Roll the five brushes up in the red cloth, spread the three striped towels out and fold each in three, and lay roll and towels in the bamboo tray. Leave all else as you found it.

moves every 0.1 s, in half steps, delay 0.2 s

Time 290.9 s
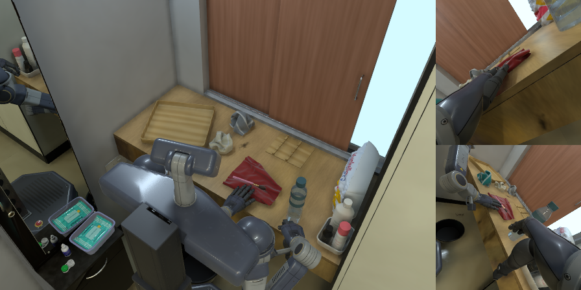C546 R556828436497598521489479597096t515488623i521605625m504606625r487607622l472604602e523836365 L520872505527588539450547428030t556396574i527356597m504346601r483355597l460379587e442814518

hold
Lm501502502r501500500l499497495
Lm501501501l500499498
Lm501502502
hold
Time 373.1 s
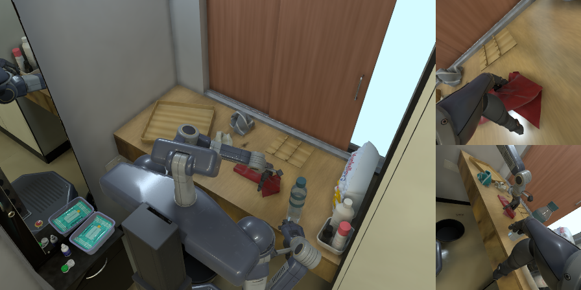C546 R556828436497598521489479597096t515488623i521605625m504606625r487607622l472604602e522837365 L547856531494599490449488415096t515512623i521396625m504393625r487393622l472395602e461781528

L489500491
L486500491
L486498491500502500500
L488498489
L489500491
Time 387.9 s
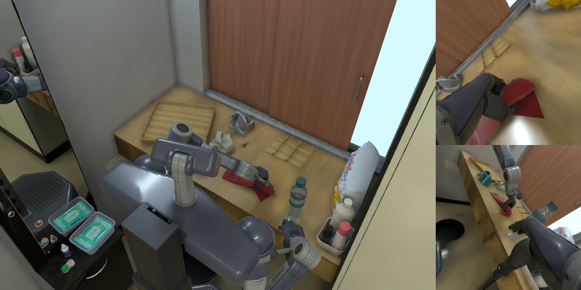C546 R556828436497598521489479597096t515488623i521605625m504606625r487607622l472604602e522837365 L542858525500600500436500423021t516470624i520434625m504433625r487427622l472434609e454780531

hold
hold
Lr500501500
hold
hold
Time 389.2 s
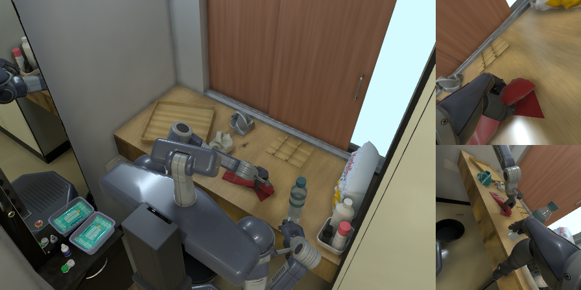C546 R556828436497598521489479597096t515488623i521605625m504606625r487607622l472604602e522837365 L542858525500600500436500423021t516470624i520434625m504433625r487429622l472434609e454780531

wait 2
L499496501i500502500r500501500
L499490501i500501500
L499488499
L499488499i500501500m500502500r500501500
L499486499
L499486499i500502500l500501500
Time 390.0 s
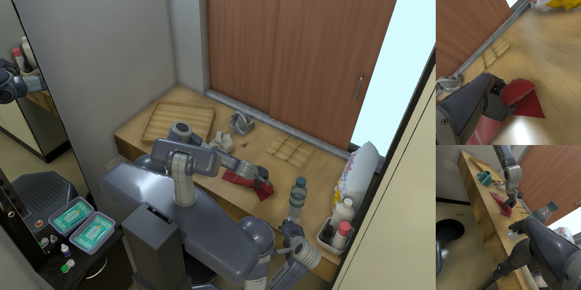C546 R556828436497598521489479597096t515488623i521605625m504606625r487607622l472604602e522837365 L542856525500600500436499423020t515468624i520434625m504433625r487430622l473435609e454780531

L500484503t500498500r500501500
L500482508m500501500l500501500e497486503
L500484508t500498500i500502500l500501500e501484501
L500484508t500498500m500502500r500501500l500502500
L501482510t500497499
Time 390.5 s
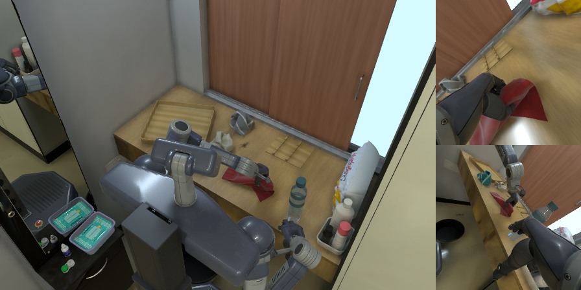C546 R556828436497598521489479597096t515488623i521605625m504606625r487607622l472604602e522837365 L542852527500600500436500423016t515466624i520436625m504435625r487431622l473436609e453777531

L501482510i500502499
L500484508t500497499m500501499r500501500l500501500
L500482508i500502500
L500482508m500501500
L500482508r500501500
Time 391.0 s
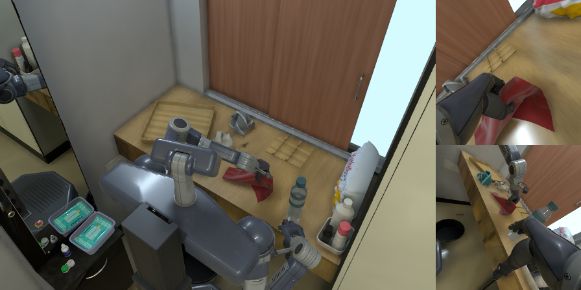C546 R556828436497598521489479597096t515488623i521605625m504606625r487607622l472604602e522837365 L542848529500600499436499423012t515464623i520438624m504437625r487432622l472438609e452774532

L500488506t500498500
Lt500497499i500502499m500501499r500501500l500501500
Lt500495499i500503499m500502499r500502500
Lt501494498i500503499
Lt501493498i500503499r500502499
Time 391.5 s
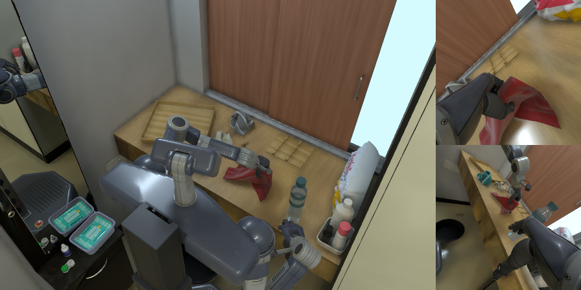C546 R556828436497598521489479597096t515488623i521605625m504606625r487607622l472604602e522837365 L542845531500600499436499423010t515463623i520439625m504437625r487433622l472439609e452773532

Lt501493498i500504499m500502500r500502499
hold
hold
Lt500497499i500502500m500502499l500501500
Lt500497499l500502500
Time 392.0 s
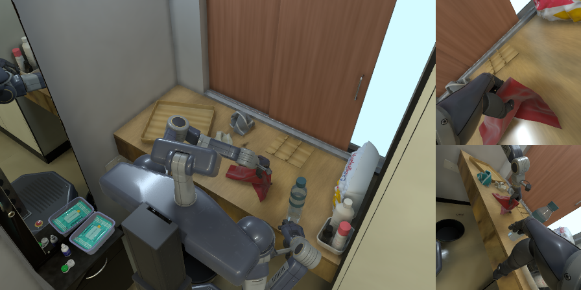C546 R556828436497598521489479597096t515488623i521605625m504606625r487607622l472604602e522837365 L542845531500600499436500423001t516457621i520442624m504439625r487436621l472439609e452773532

hold
Lt500497499
Li500502499
hold
Lt500497499
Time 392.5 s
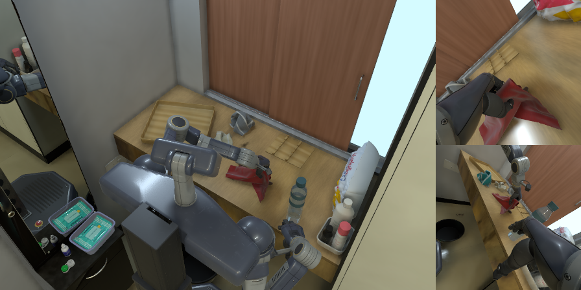C546 R556828436497598521489479597096t515488623i521605625m504606625r487607622l472604602e522837365 L542845531500600499436500423000t516456621i520443624m504440624r487436621l472441609e452773532

L499500499
L500504497
L502508496
L503512494m500501500
L503512494
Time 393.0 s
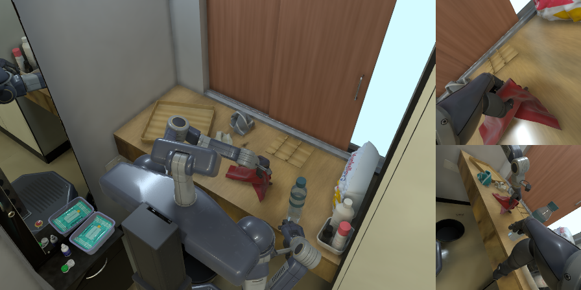C546 R556828436497598521489479597096t515488623i521605625m504606625r487607622l472604602e522837365 L543846531500600499436500423000t516456621i521442624m504441624r487436621l472441609e452774532

L502512496
L502510496m500501500e509504498
L502510496t500497499e509500498
L502510496
L500512494i500503499l500501500
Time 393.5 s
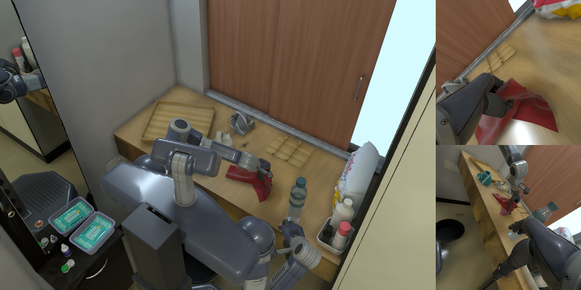C546 R556828436497598521489479597096t515488623i521605625m504606625r487607622l472604602e522837365 L544850530500600500436499423000t516456621i521442624m504441624r487436621l472441609e454776531

L502512493
L503510494
L502510496t500498500i500502500l500499500
Lt499510503i500492502m500490502r500492502l499491502
Lt499531505i500475503m500480503r500478502l498476501
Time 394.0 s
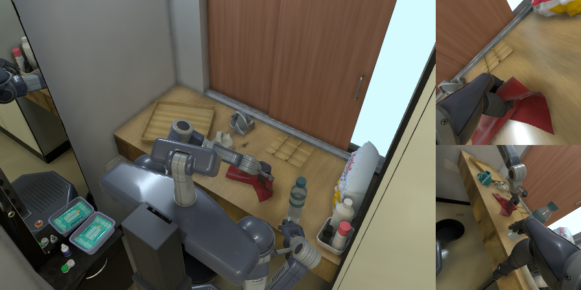C546 R556828436497598521489479597096t515488623i521605625m504606625r487607622l472604602e522837365 L545853529500600500436499423000t516456621i521442624m504442624r487436621l472442609e456778531

Lt499542502i500467501m500469501r500472500l500472500
Lt500535500i500472499m500477500r500479499l501474496
Lm500484498r500488499l501485496
Lm500492499l501492497
hold
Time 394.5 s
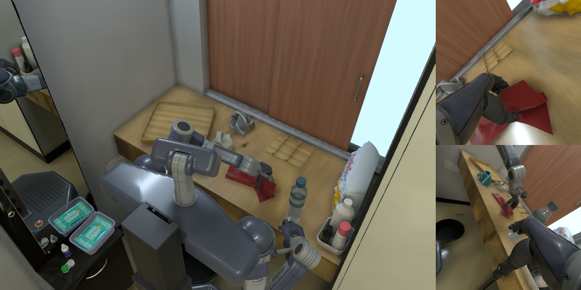C546 R556828436497598521489479597096t515488623i521605625m504606625r487607622l472604602e522837365 L545854528500600500436500423071t515497625i521409626m504411626r487408622l471410609e456778531

L499500499
hold
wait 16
L497496500t500504500i500495500m500495500r500496499l500496498
L497486500t500511499i500488499m500488500r500488499l500491496
L496476501501500499500r500489500
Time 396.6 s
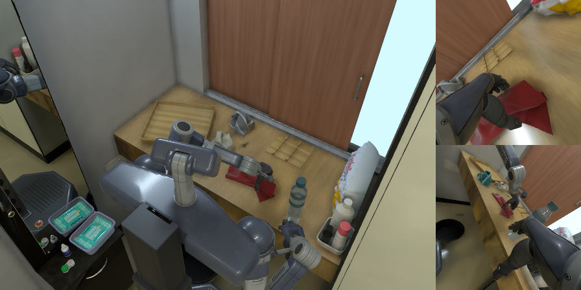C546 R556828436497598521489479597096t515488623i521605625m504606625r487607622l472604602e522837365 L545854528500600500436500423082t515502624i521405625m504405625r487404622l472404607e456778531

L496472501
L496472501l500498499
L496474501e497482503
L496474501e497478503
L496472498
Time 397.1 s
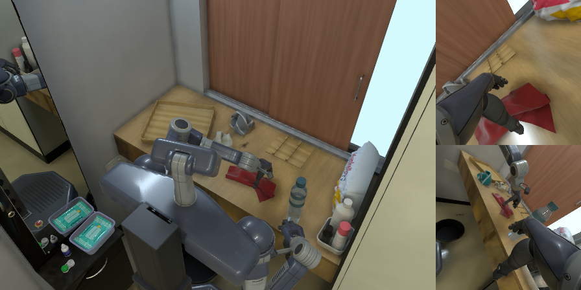C546 R556828436497598521489479597096t515488623i521605625m504606625r487607622l472604602e522837365 L544847529500600500436500423096t515512623i521394624m504394625r487393622l472396602e454774531

L493470498501500499500
L485464498504500496500
L478458496507500493500
L476454495509500492500e474476504
L475454493510500493500e474472504
